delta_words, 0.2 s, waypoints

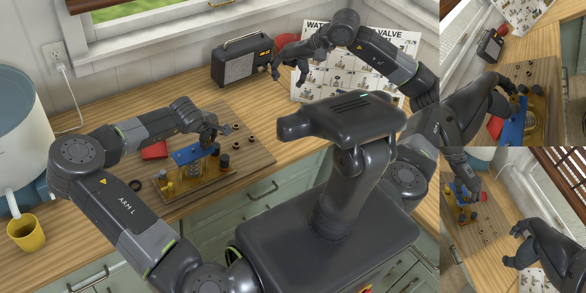R 228 692 865, 1 100 1, -88 0 48, 52, tips 15 13 124, 24 80 125, 6 81 125, -10 40 66, -22 39 60. L 2 839 746, 1 100 0, -38 0 -92, 22, tips 15 -28 124, 24 -63 126, 6 -66 126, -10 -40 66, -21 -39 59. Base. Camera 994, 3 75 66, 100 -5 0

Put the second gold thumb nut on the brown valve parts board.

R right 0t500500500i500499500m500500500r500500500l500500500 L away 1 ccw 8 close 17t501481494i498511496m500510496r500500497l501500498 B500500500
